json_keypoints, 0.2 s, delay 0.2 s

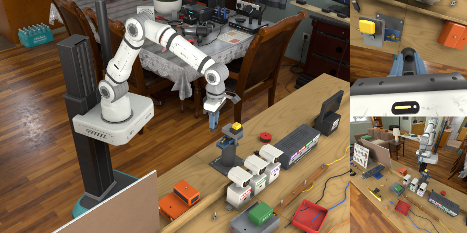R 612 -84 280, 0 0 -100, -3 -100 0, 24. Base. Camera 1019 -1178 1127, -38 72 -57, 89 46 -1
{"arm": {"points": [612.0, -84.4, 400.4, 612.3, -62.6, 280.4, 610.8, -106.3, 280.4]}, "base": [0.0, 0.0, 0.000]}

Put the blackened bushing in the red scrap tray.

{"arm": {"points": [612.9, -85.6, 400.2, 612.7, -75.6, 280.2, 612.0, -95.6, 280.2]}, "base": [73.6, -0.7, -0.053]}
